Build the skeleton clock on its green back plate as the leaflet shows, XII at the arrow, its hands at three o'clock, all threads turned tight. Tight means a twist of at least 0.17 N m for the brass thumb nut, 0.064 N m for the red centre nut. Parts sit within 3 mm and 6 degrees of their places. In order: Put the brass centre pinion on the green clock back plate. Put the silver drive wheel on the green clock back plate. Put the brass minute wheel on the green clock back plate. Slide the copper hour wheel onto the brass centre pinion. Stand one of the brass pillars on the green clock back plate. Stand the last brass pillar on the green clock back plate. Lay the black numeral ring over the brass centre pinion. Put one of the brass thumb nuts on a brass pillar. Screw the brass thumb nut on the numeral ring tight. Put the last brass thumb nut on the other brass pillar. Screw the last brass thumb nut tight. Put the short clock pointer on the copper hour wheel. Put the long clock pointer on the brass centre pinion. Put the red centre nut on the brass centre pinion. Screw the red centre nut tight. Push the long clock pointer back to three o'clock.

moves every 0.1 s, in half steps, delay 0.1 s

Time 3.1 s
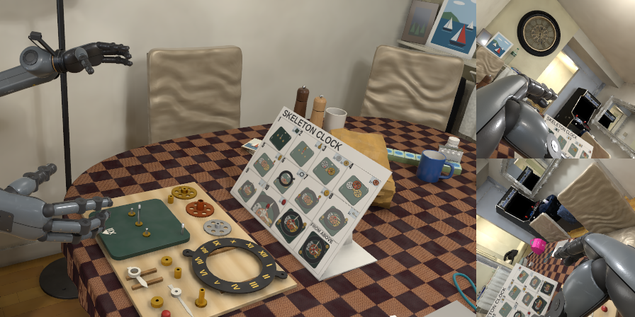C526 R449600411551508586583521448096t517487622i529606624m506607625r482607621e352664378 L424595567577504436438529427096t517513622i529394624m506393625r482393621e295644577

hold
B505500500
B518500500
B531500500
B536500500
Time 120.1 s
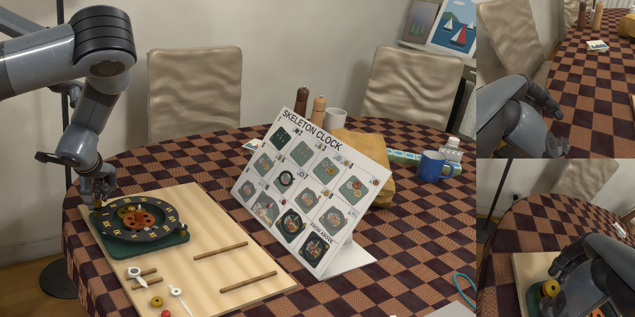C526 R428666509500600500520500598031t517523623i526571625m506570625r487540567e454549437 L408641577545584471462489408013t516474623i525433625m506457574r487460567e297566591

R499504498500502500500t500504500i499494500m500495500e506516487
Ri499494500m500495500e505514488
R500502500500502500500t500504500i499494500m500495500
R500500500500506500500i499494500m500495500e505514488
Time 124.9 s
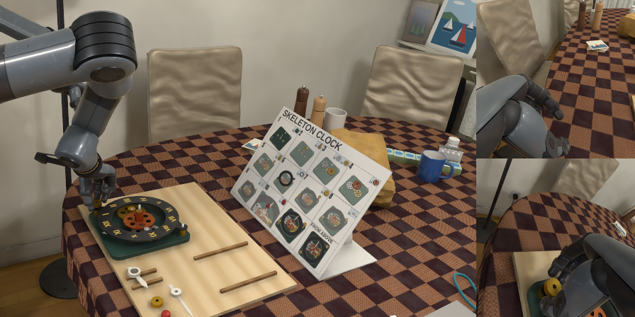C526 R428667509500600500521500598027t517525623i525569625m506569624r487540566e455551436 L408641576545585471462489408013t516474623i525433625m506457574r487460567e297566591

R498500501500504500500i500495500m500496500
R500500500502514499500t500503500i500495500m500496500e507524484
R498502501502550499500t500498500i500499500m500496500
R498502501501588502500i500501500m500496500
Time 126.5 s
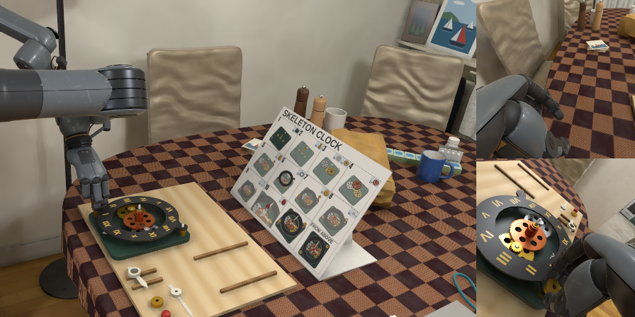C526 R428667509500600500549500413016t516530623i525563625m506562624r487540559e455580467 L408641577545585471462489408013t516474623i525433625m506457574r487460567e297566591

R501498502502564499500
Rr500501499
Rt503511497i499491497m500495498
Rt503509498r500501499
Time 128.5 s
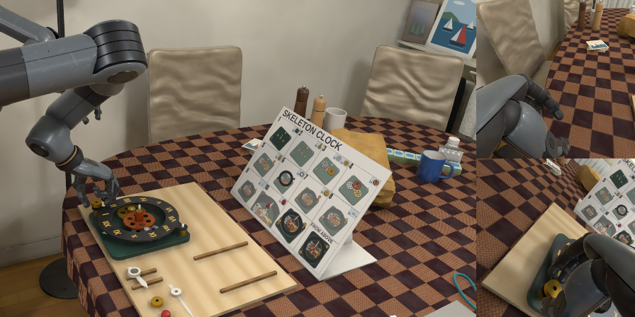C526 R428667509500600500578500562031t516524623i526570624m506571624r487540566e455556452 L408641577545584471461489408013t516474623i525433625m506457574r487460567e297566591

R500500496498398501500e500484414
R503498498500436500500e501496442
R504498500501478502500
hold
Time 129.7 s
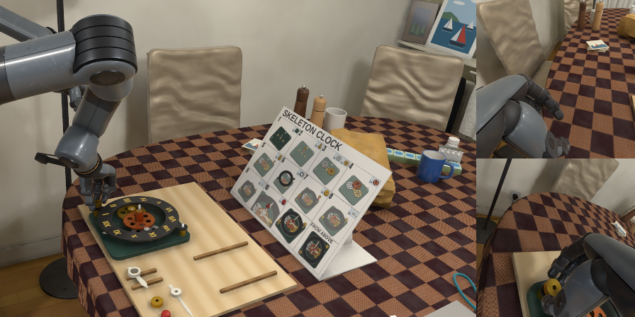C526 R428667509500600500521500598023t516527623i525567624m506566624r487540566e455552435 L408641577545584471462489408013t516474623i525433625m506457574r487460567e297566591

R500500500500512500500t500503500i500496500m500495500e507522484
R498500501500550500500t500498500i500496500m500500499
R498502501500588500500i500496500m500501499e519558528
R498500501502606499500t501505499i500499499m500496498e514556568
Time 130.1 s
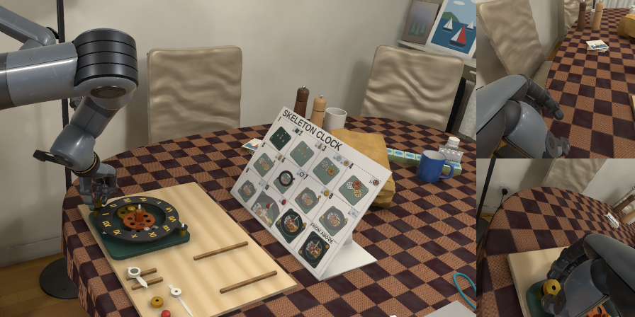C526 R428667509500600500537500593019t516528623i525563624m506563625r487540566e457558433 L408641576545585471462489408013t516474623i525433625m506457574r487460567e297566591

R500500500503610498500t501512498i500497499m500492498r500500497
R500500500503612498500t502516496i500494498m500490497e500560591
R500500500502612499500r500500497
R500500500502610499500t501514496i499493498m500491497r500500497
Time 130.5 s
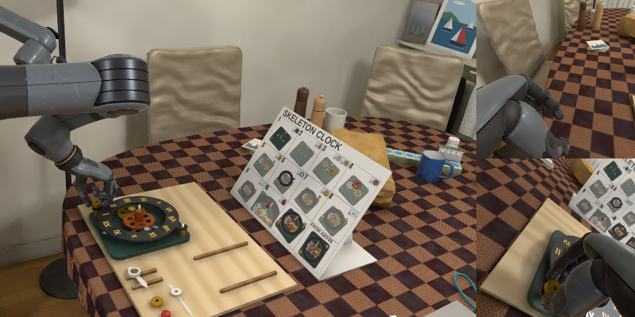C526 R428667509499600500593500537016t517530623i525562624m506563625r487540564e459570448 L408641577545585471462489408013t516474623i525433625m506457574r487460567e297566591

R500500500502608499500r500500497e490554557
R500500500502610499500r500500497e481520562
R500500500502610499500r500500497e480500556
R500500500502608499500e485496541
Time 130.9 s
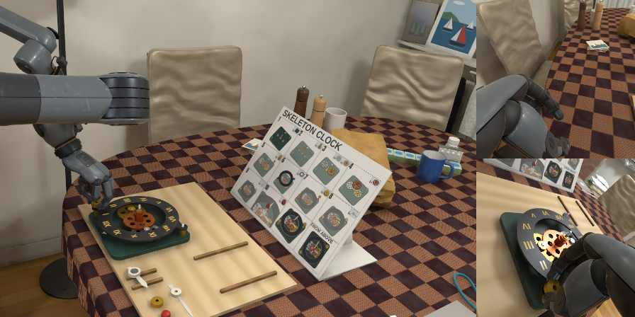C526 R428667509499600500590501457016t517530623i525562624m506562625r487540561e457580462 L408641577545585471462489408013t516474623i525433625m506457574r487460567e297566591

R500498500502608499500r500501498e495508515
R500500500503610501500
R500500500503602501500
R500500500503562501500r500501499
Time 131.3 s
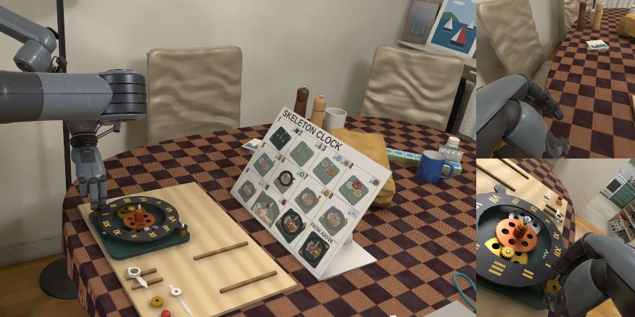C526 R428667509500600500529500404016t517531623i525562624m506563625r487541558e455582466 L408641577545585471462489408013t516474623i525433625m506457574r487460567e297566591

hold
R498500501500502500500
hold
hold
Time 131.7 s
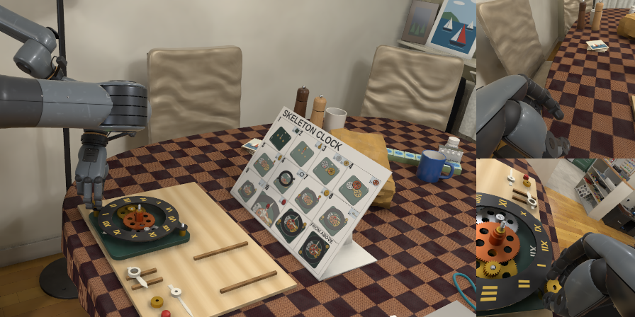C526 R429667509500600500502500400016t517531623i525562624m506563625r487542557e456585463 L408641576545585471462489408013t516474623i525433625m506457574r487460567e297566591

Rt501510497i500495498m500493497
R498500501502488499500t500503499i500498499m500497499
R498500501500450500500t500499500i500501500m500501500
R499498503498410501500t500499500i500501500m500501500
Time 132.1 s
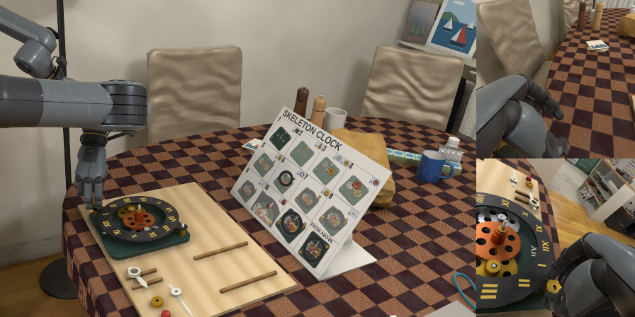C526 R428667509500600500509500400017t517530623i525563624m506563625r487542557e456585464 L408641576545585471462489408013t516474623i525433625m506457574r487460567e297566591

R499498503497390499500t500498500i500502500m500502500
R498500501499388498500t500498500i500502500m500502500
R500500500497388499500t500495500i500505500m500507500r500499501
R500498500497390499500r500499505
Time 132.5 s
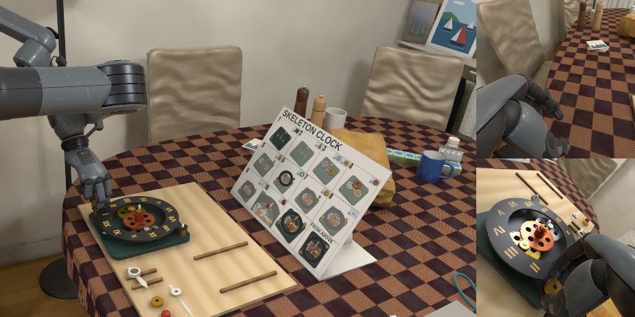C526 R428667510500600501578500437022t517528623i525566624m506566625r487542557e455577467 L408641577545584471462489408013t516474623i525433625m506457574r487460567e297566591

R499498498497390499500m500504499r500499505
R497498499497390499500r500499506
R499498498498392501500t500499500i500501500r500499505
R500500496498392501500m500499500e502438441
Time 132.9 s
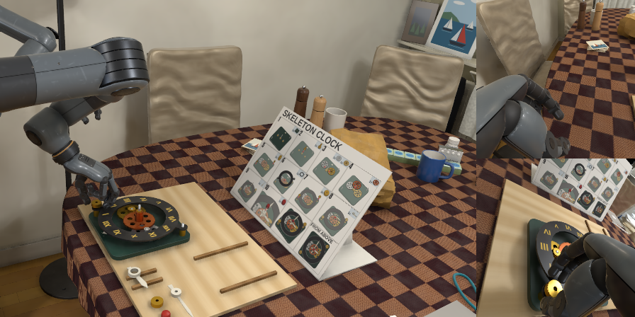C526 R428667510500600500599500515030t517524623i526570625m506571624r487540563e455566462 L408641577545584471462489408013t516474623i525433625m506457574r487460567e297566591

R500500496498392501500r500500502
R499498498497392499500
R501500497498390501500r500500501e498464413
R501500495498398501500e500486409
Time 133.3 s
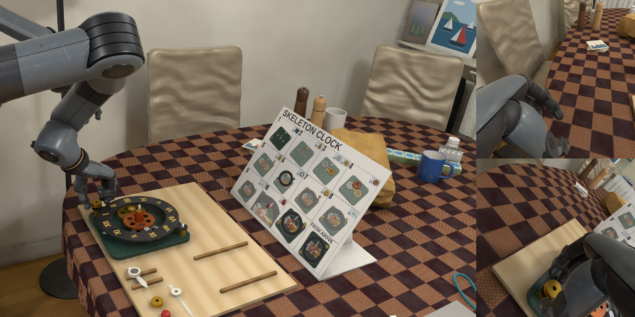C526 R427667509501600499556500583031t517524623i526570625m506570624r487540566e455553448 L408641577545584471461489408013t516474623i525433625m506457574r487460567e297565591

R502498496500438500500e501498442
R504498500501478502500
hold
hold
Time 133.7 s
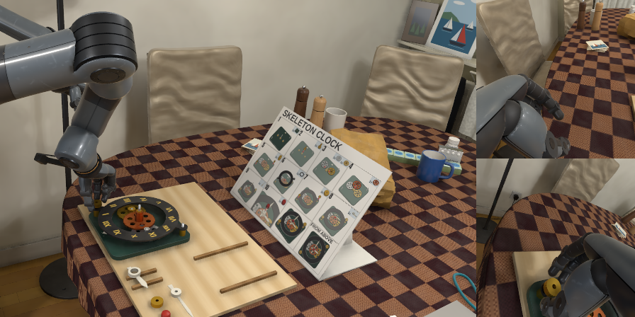C526 R428667508500600500519500598031t517524623i526570625m506570624r487540567e455551436 L408641576545585471462489408013t516474623i525433625m506457574r487460567e297566591

hold
hold
R500502500500502500500t500504500i500495500m500495500
Re505512492
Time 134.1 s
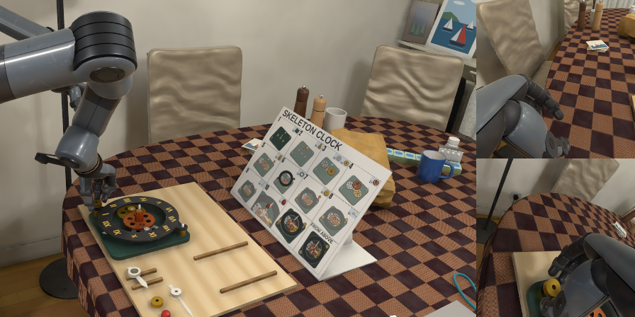C526 R428667509500600500520500598030t517524623i526570625m506570624r487540567e455551436 L408641576545585471462489408013t516474623i525433625m506457574r487460567e297566591

R498500501500502500500i500495500m500495500
R500500500500504500500t500503500i500495500m500495500e505512488
R502500499500504500500t500503500i500495500m500495500e504514486
R500500500500512500500i500495500m500501500e506524483
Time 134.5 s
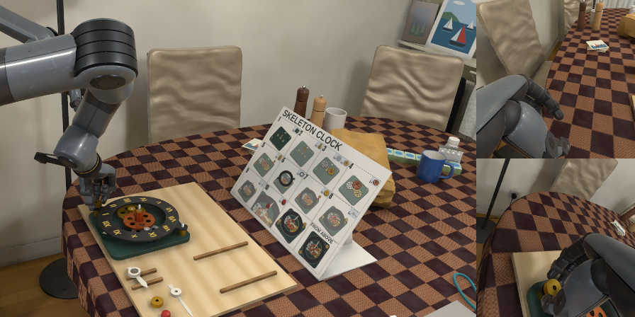C526 R428667509500600500522500597020t517528623i525564625m506564625r487540567e456553435 L408641577545585471462489408013t516474623i525433625m506457574r487460567e297565591

R497502499500550500500t500499500i500499499m500499499
R499502498501588502500t500505499i500497499m500497499r500500499e516558528
R500500500503606501500t501511497i500494498m500493498r500500497e513554569
R501500502503610498500t501515496i499492498m500491497
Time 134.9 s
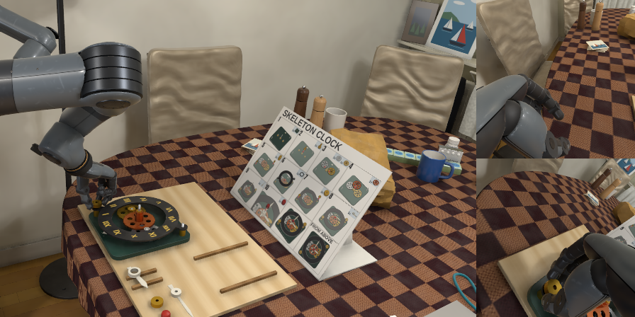C526 R428667509499600500562501578018t517529623i525563625m506564625r487540566e458561435 L408641576545585471462489408013t516474623i525433625m506457574r487460567e297566591

R501500502502612496500t501513496r500500497
R500500500502610499500t502514496i499492498r500500497
R498500501502610499500r500500497
R498500501502610499500r500500497e485554562
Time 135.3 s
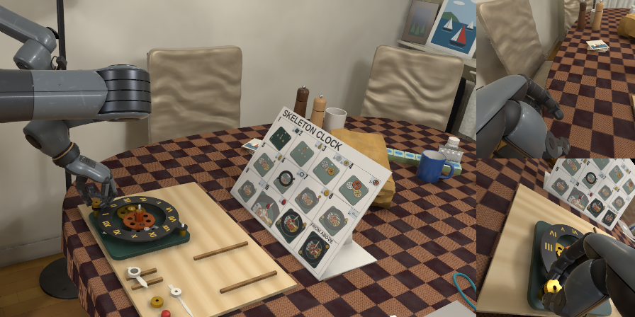C526 R428667509499600501600501507016t517530623i525562625m506562624r487540562e459574452 L408641577545585471462489408013t516474623i525433625m506457574r487460567e297566591

R500500500502608499500r500500497e482514564
R501498502502608499500e479488559 Le500498500
R501498502502608499500t501513496r500501498e483490542
R501498502503610501500
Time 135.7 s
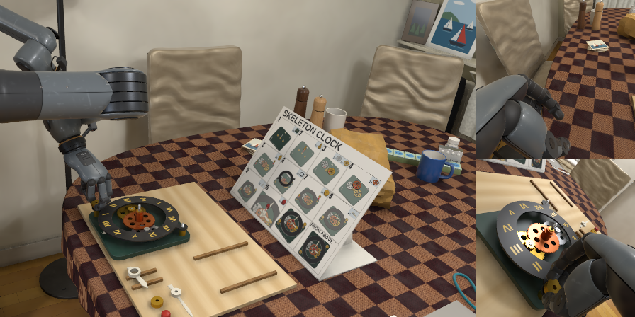C526 R428667509500600500573500432016t517531623i525562625m506563625r487540559e456579465 L408641577545585471462489408013t516474623i525433625m506457574r487460567e297565591

R500500500503610501500
R500500500503602501500i499491497m500492497r500501499
R500498500502564499500
hold
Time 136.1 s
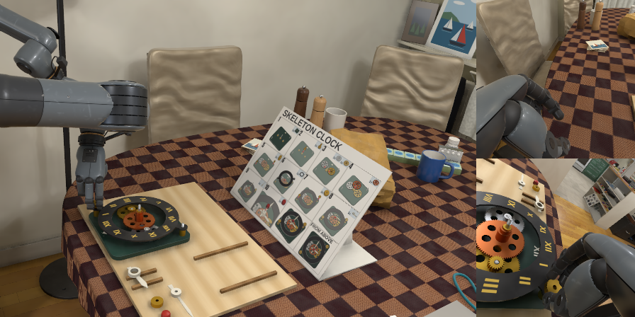C526 R429667509500600500505500400016t517531623i525562625m506563625r487542558e455585464 L408641576545585471462489408013t516474623i525433625m506457574r487460567e298565591

Rr500501499
hold
Rt501510498i499494498m500494498
R498498501501498502500t500503499i500498499m500498499
R499500503501488502500t500499500i500501500m500501500r500499501
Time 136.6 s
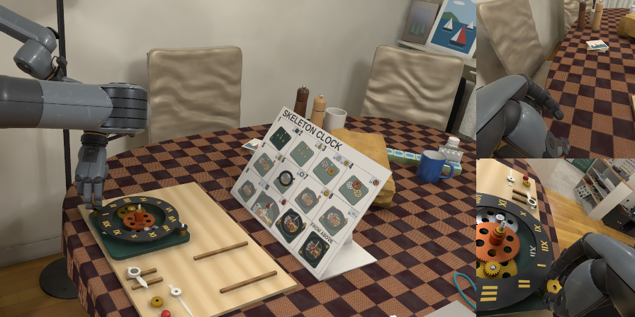C526 R429667509500600500502500400016t517530623i525562625m506563625r486543556e456586463 L408641576545585471462489408013t516474623i525433625m506457574r487460567e298565591

R499500503500450500500t500499500i500501500m500501500e496474516
R498498501499410498500t500498500i500501500m500502500
R498498501497392499500t500497500i500502500m500502500
R499500503497388499500t500495500i501506500m500506500r500500501
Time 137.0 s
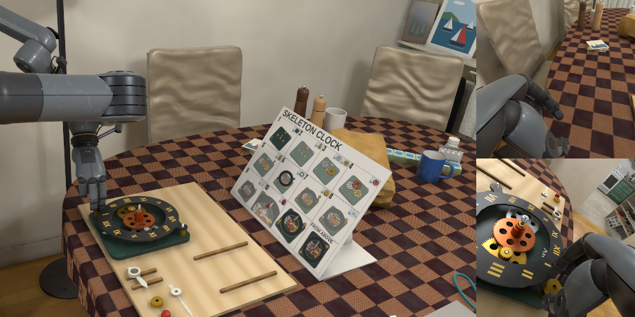C526 R428667509500600500545500411021t517528623i525565625m506566625r487542557e455582466 L408641577545585471462489408013t516474623i525433625m506457574r487460567e297565591

R500500500497390499500i501507499m500506499r500499505
R499498498497390499500i500504500m500504500r500498506
R499498498498390501500i500501500m500501500r500499506
R499500498498390501500r500500504
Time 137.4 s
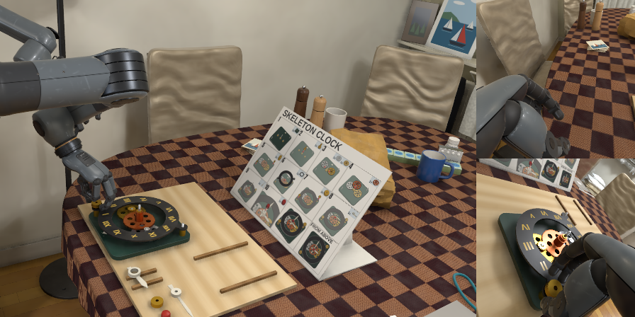C526 R428667510500600500597500474031t517524623i526571625m506571625r487540563e454571466 L408641577545584471462489408013t516474623i525433625m506457574r487460567e297565591

R498500497497392499500i500499500m500499500r500500503
R498498497497392499500
R501498497498390501500
R501500497498390501500
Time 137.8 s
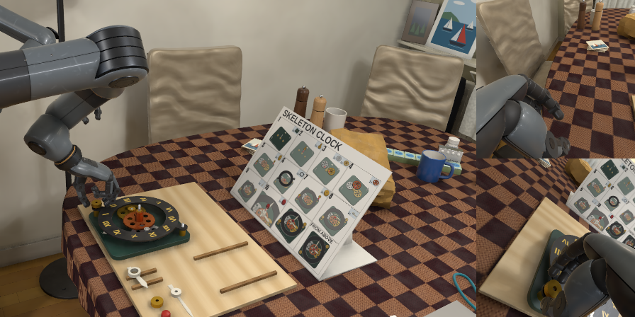C526 R428667509500600500584500554030t517524623i526570625m506570625r487540566e456559456 L408641577545584471461489408013t516474623i525433625m506457574r487460567e297565591

R500500496498392501500e497462416
R501500495498398501500e499482415
R503498498500438500500e500496444
R504498500501480502500
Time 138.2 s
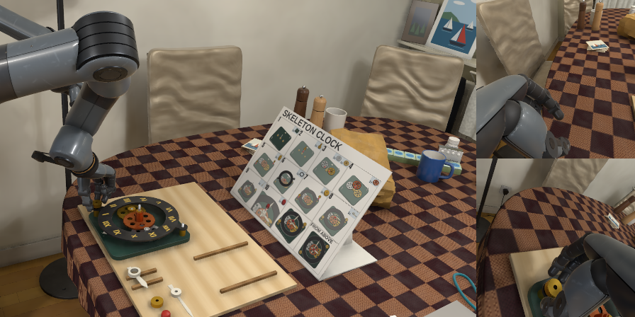C526 R428667508501600500524500597030t517524623i526570625m506570625r487540566e455551439 L408641576545584471461489408013t516474623i525433625m506457574r487460567e297565591

hold
hold
R501502502t500501501i500497500m500497500e502508496
Rt500503501i499495500m500495500e503510494
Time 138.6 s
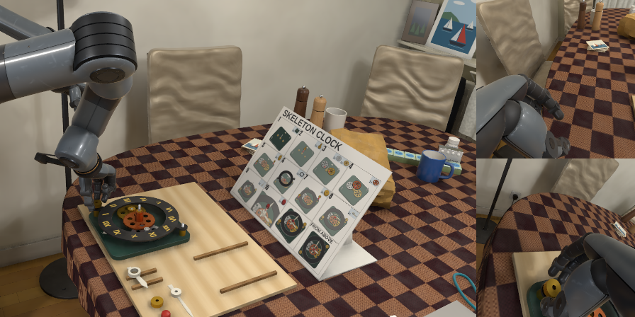C526 R428667509500600500520500598030t517524623i526570625m506570625r487540566e455551436 L408641577545584471462489408013t516474623i525433625m506457574r487460567e297565591

R500502500500502500500t500504500i499494500m500495500
R500500500t500505500i499494500m500495500
R500500500500504500500t500505500i499494500m500495500
R500500500500514500500t500504500i499494500m500495500
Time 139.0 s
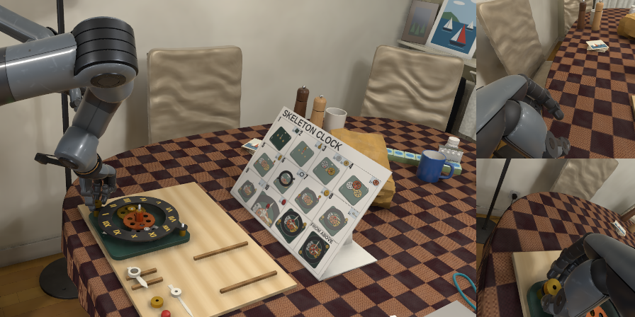C526 R428667509500600500522500598020t517528624i525564625m506564625r487540566e455552435 L408641577545585471462489408013t516474623i525433625m506457574r487460567e297565591

R500500500500550500500t500503499i500498499m500498499
R500500500500588500500t501509497i500496498m500496498r500500499
R498502501502606499500t502515495i499493497m500494496r500500497e516562563
R498500501503610498500t502516495i499492497m500492496
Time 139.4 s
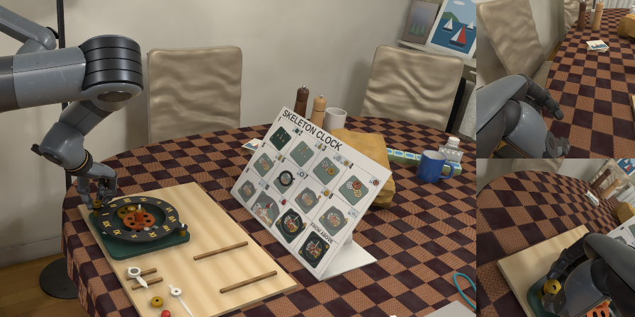C526 R428667509499600500562501578017t516529623i525563625m506563625r487540566e458559437 L408641576545585471462489408013t516474623i525433625m506457574r487460567e297565591

R499498503503610498500t502515496i499491498m500492497r500500497
R499498503502612499500r500500497e494564580
R499498503502610499500
R499500503502608499500i499492497r500500497
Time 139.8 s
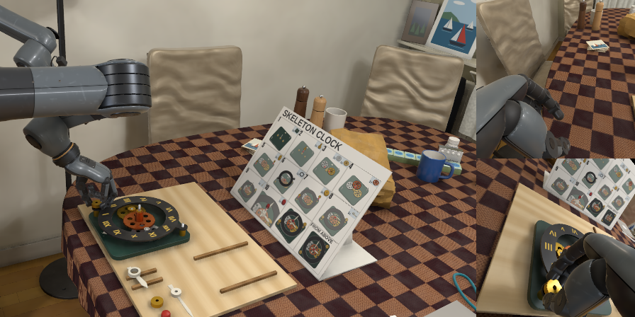C526 R428667509500600500600500507016t516530623i525562625m506563625r487540562e459572453 L408641577545585471462489408013t516474623i525433625m506457574r487460567e297566591

R500500500502610499500e485532553
R501498502502610499500r500501497e480502553
R501498502502610499500e486498539
R501498502502608499500e493502520
